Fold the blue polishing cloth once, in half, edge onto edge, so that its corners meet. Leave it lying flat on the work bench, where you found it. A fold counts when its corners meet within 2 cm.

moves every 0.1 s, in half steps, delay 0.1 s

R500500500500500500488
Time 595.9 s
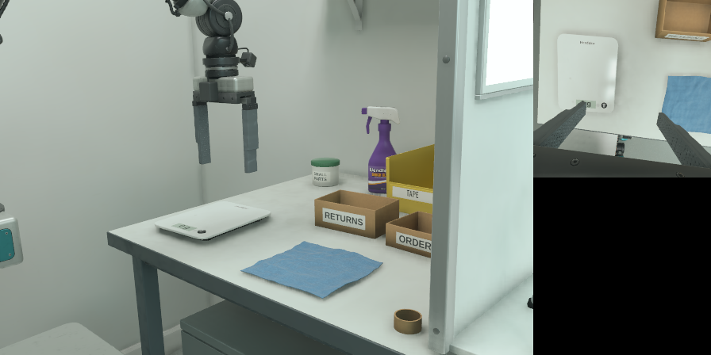C514 R475558517500600500570500429128e406445481

R510504493500510500500
R528508483500524500474
R552516470500546500500
R575524457500564500477
R593532447500580500500
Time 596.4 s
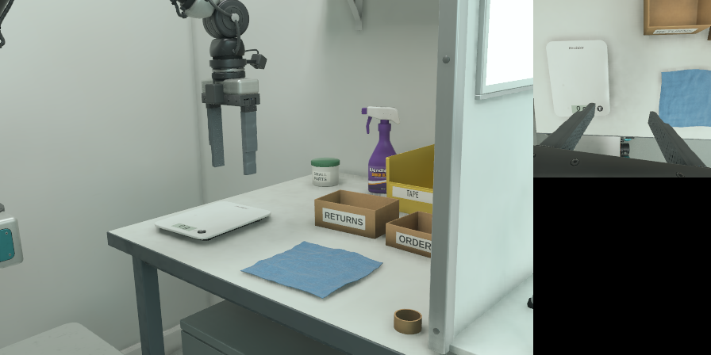C514 R479560514500600500559500419086e408446481

R604538440500590500475
R609542436500596500500
R613548434499600498478
R611554435499600498500
R607560436499600498500
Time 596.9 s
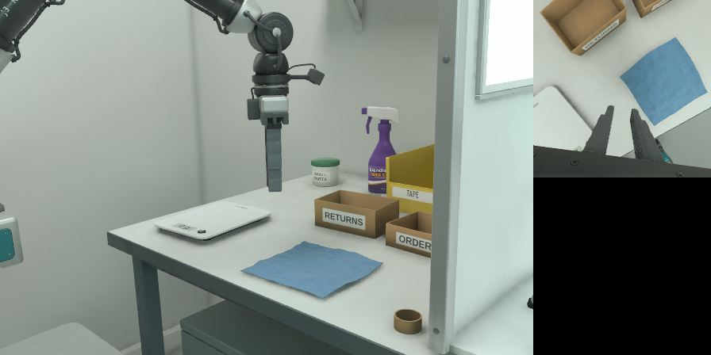C514 R500568502499600500501500400030e422456483

R601562441499596498500
R588564447499588498500
R571558459499574498500
R556550468501560497500
R537536479501542497500
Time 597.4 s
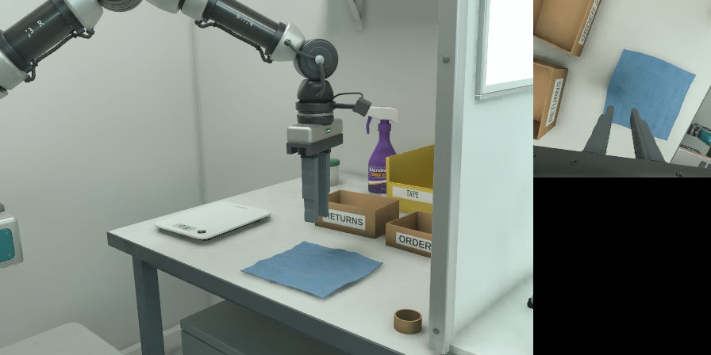C514 R517580491499600500443499418030e437471484

R521522488
R509510496
hold
hold
hold
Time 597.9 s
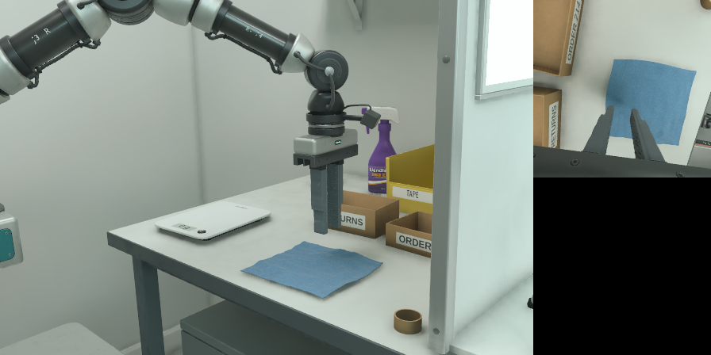C514 R521583489500600500432500427030e440477484

R500502500
R505512506
R509526511
R512542517
R512552517
R510552513
R506548508
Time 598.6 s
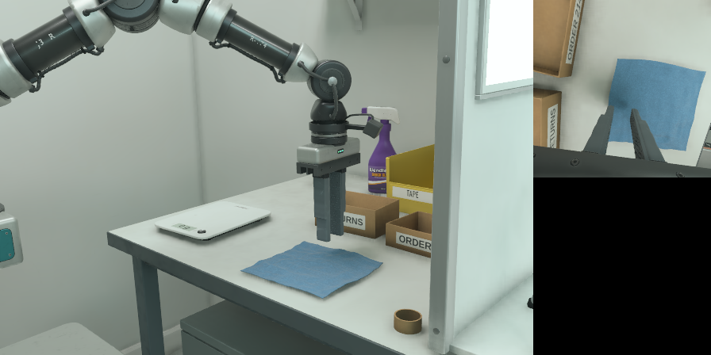C514 R523588491500600500432500426030e443481485

R502542504
R501534502
R500524500
hold
hold
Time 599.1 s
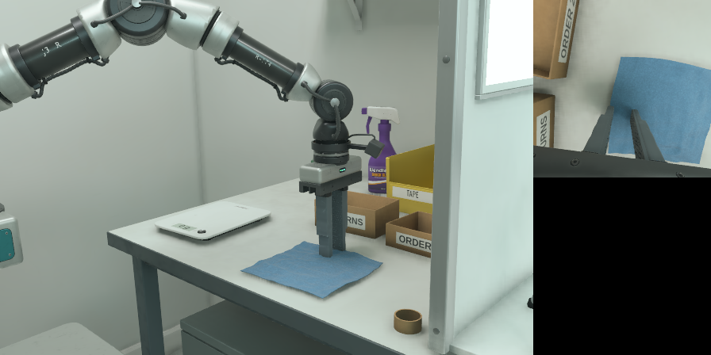C514 R523597492500600500432500426030e445486486

hold
R500506500500500500492
hold
hold
hold
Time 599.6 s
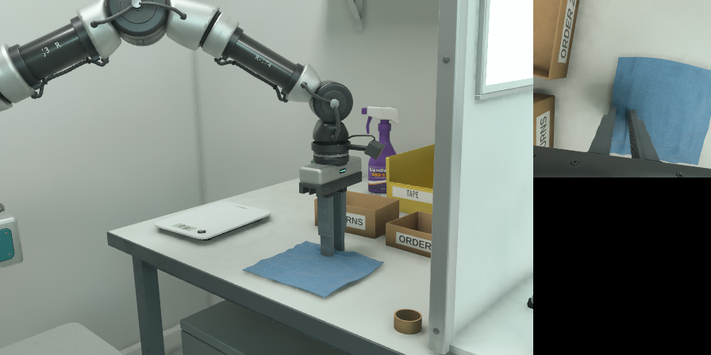C514 R524596492501600500432501426022e445486486

R500506500499500503493
hold
hold
R498506501500500500500
hold
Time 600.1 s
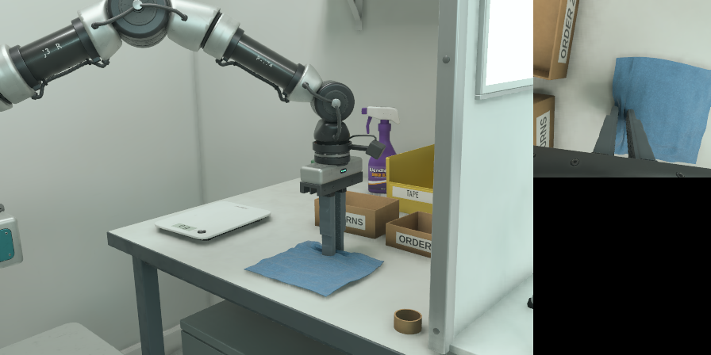C514 R524596492500600500432500426015e445486486

R498506501500500500494
hold
R497506499500500500497
hold
hold
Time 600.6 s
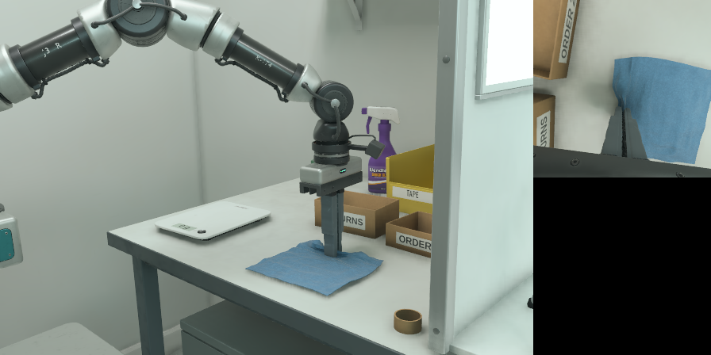C514 R524596492501600500432500426002e445486486

hold
R499504498
R497488497510500493500
R492470493519500485500
R486456484527498477500
R479450477530498473500
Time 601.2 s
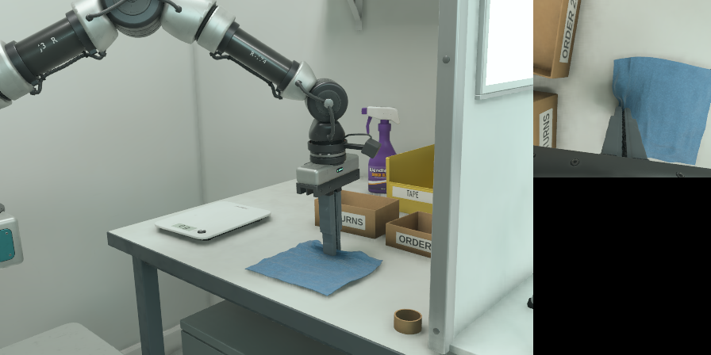C514 R523594492505600506433508427002e444482484

R467456466532498473500
R459462457532498473500
R451472445533498472500
R445482441533496472500
R443494436532496473500
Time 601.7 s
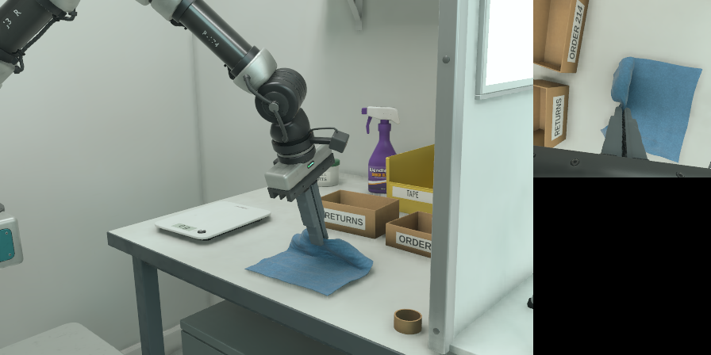C514 R516587484524593527438536430002e433464466

R441502437532496473500
R443512438530496473500
R446520439531496475500e441550290
R455526448522496481500
R464528459
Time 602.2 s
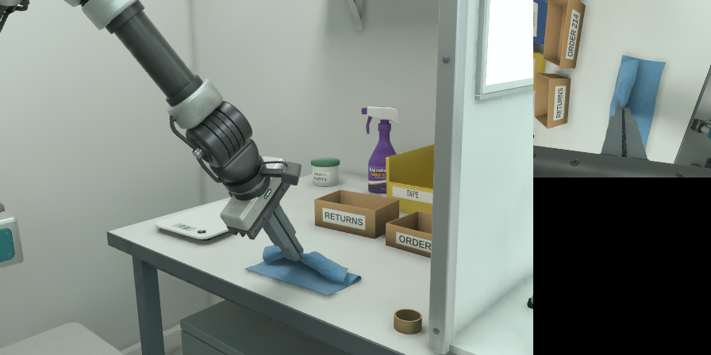C514 R504589472538580546448560439002e423463431

R478522475
hold
R495508494502500499500
hold
hold
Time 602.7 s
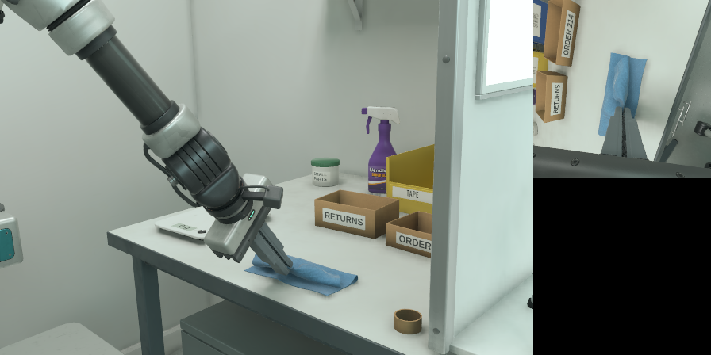C514 R501592468541577549451564441002e418470415

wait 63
R500502500500498500500
R500504500
hold
R500500500500498500513
R500492500
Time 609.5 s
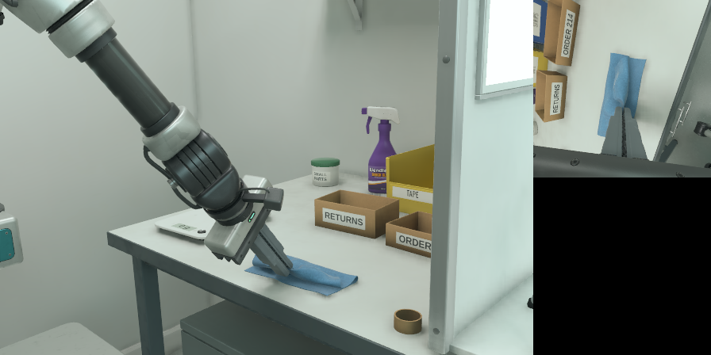C514 R501593468541576550452564441002e418471415

R500488500500500500526
R497482497
R493476494498500501513
R488464488495500504500
R483450481489500509515
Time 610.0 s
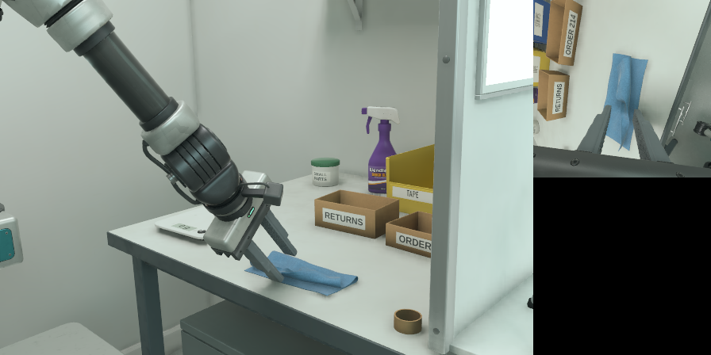C514 R500590468541577550452564441043e417468416

R479432477479500516500
R479416477470500522515
R482406480466500526500
R489402485463500530512
R496410495460500533500
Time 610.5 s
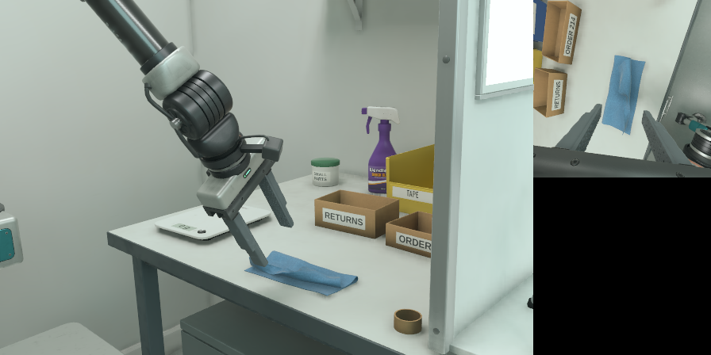C514 R496578464532586539446550433073e413452437

R503424503459500531500
R506448504469502523500
hold
hold
hold
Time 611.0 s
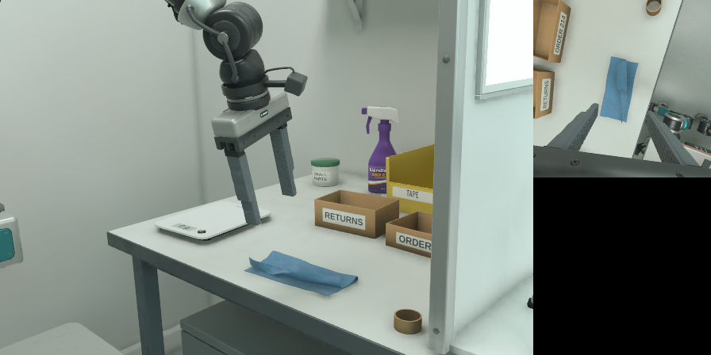C514 R496564464515597519439524425085e412447456

hold
hold
R510514498496494502500
R521530497494490505500
R534552493488484508500
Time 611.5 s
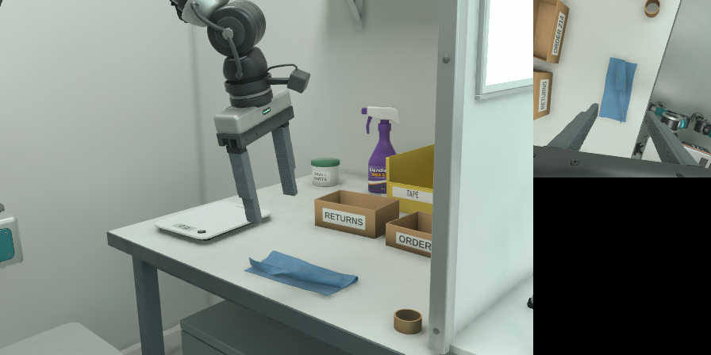C514 R497564463514598517439522424085e413447457

R544568491486480508500
R548582489483476510500
R548592489481474511500
R542592490481476511500
R533586492482478508500
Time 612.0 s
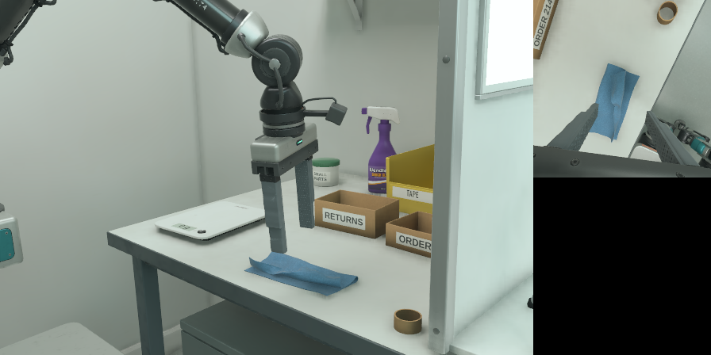C514 R505579462505600508450510414085e427458458

R523572492485482507500
R514556496489486505500
R507536497
hold
hold
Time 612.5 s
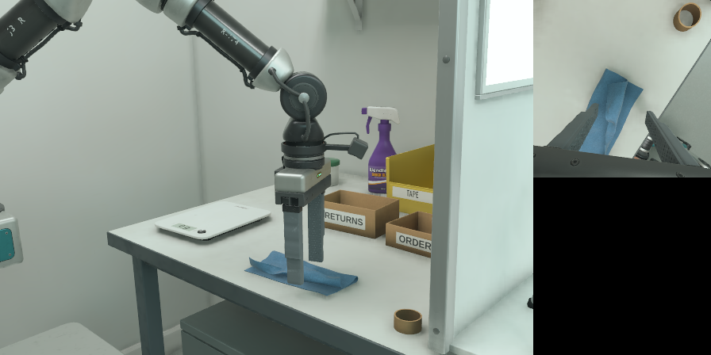C514 R509591460500600500459500409085e437469462

hold
hold
R498510496
R497520493500498500500
R494524487
R493520484
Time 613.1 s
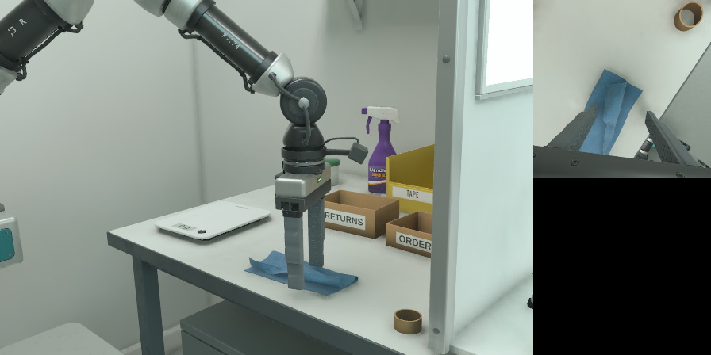C514 R509593460500600500460500408085e438470462

R491512480
R489506476
R488500473
R487496471
R489494470
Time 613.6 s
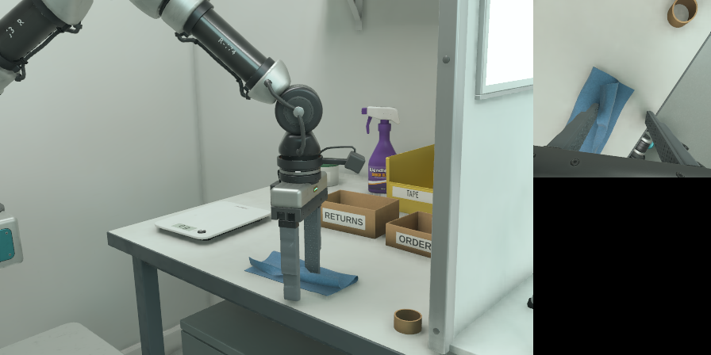C514 R507595455500600500460500408085e438470460

R489492470
R491494471
R493494475
R496498482
hold
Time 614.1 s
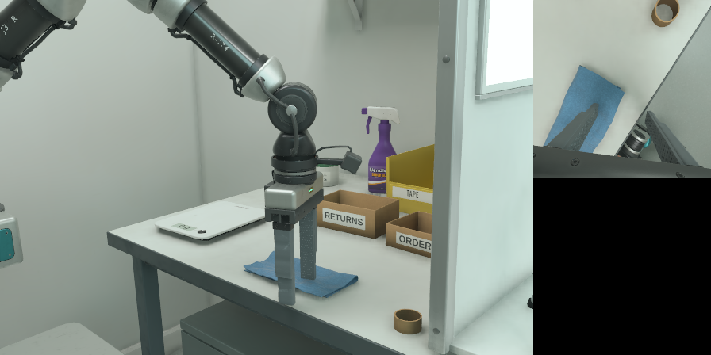C514 R505594450500600500460500408085e437468457

hold
hold
R500486500e493492494
R500468500e487484495
R500438500e474470496
R500414500
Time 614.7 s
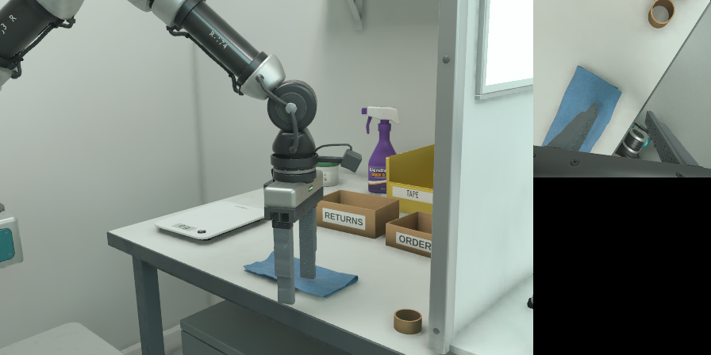C514 R505592449500600500460500408085e436467456

R500394500
R500384500
R498392501
R500406500
R498438501
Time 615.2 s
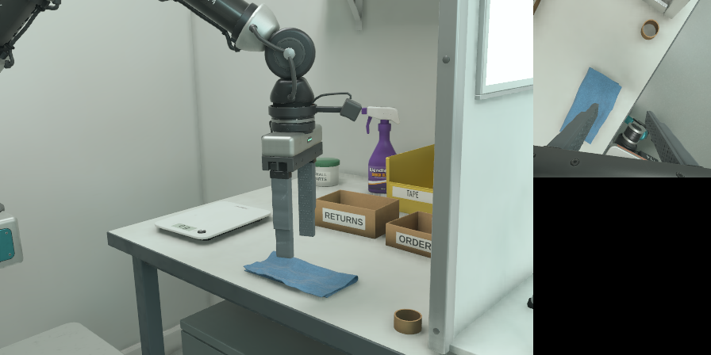C514 R505573449500600500460500408085e428459457

hold
hold
hold
hold
hold
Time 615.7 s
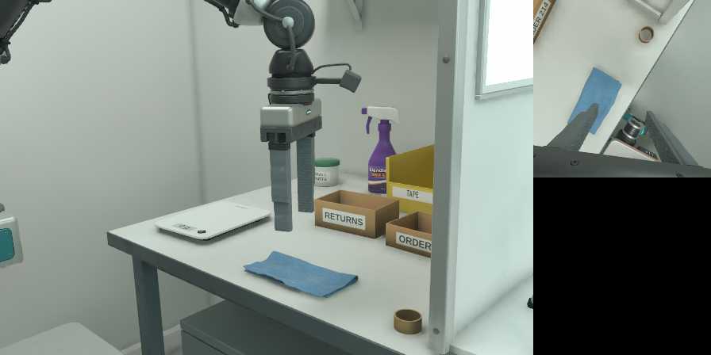C514 R505565449500600500460500408085e426457457

hold
hold
hold
hold
hold
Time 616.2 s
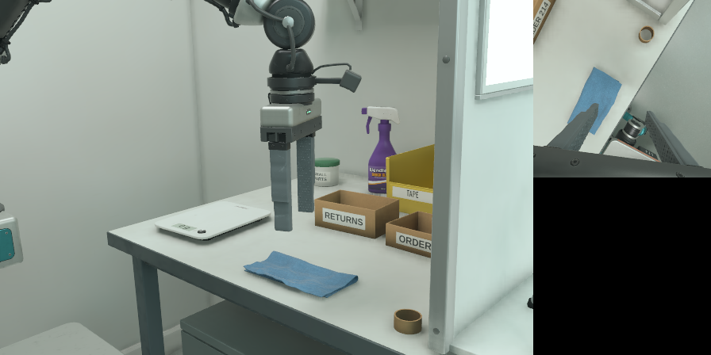C514 R505565449500600500460500408085e426457457

hold
hold
hold
hold
hold
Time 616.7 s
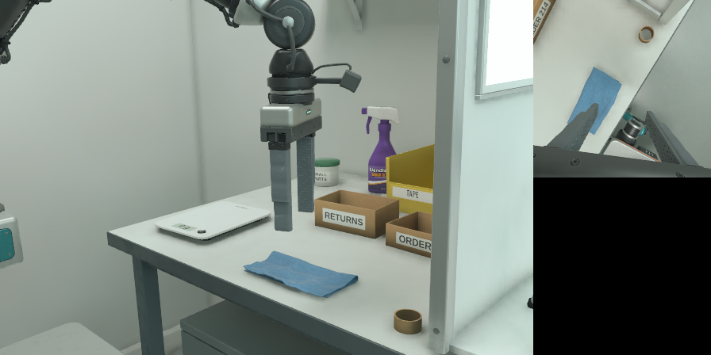C514 R505565449500600500460500408085e426457457

done
